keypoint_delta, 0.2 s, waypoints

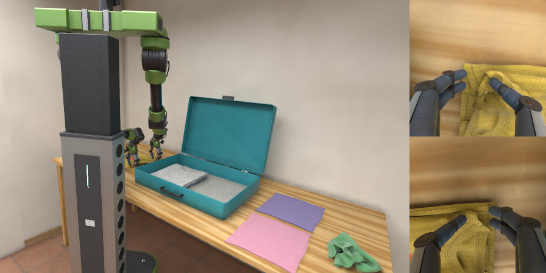R -350 594 1731, 5 100 -3, 82 -6 -57, 37, tips 0 -28 146, 12 26 146, -12 26 146. L -474 595 1552, 5 100 -3, -82 6 57, 38, tips 0 28 146, 12 -27 147, -12 -27 147. Base. Camera 636, 1 23 97, 100 -6 0

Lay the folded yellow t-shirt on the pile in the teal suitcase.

R507501495500502500511498492t500496500i500504500m500504500 L507501495500501499511497492t500502500i500496500m500496500 B500500500
